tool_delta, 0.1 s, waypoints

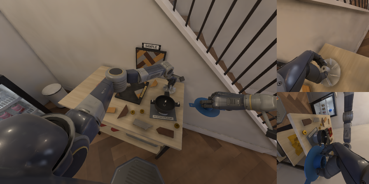R 368 399 278, 7 82 57, -99 0 13, 45, tips 16 15 125, 23 75 125, 7 75 125, -10 43 56, -22 42 51. L 255 510 539, 0 100 0, -72 0 -69, 15, tips 15 -31 124, 23 -61 126, 6 -62 125, -10 -42 57, -22 -41 52. Base. Head 20 47. Camera 555, 0 73 68, 100 0 0

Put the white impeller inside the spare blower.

R500500500500501500486t501524495i500489498m500489497r500500500l501499501 L505513437501500499485t502482494i499507497m500508497r499499499l501500500 B500501501 E495500
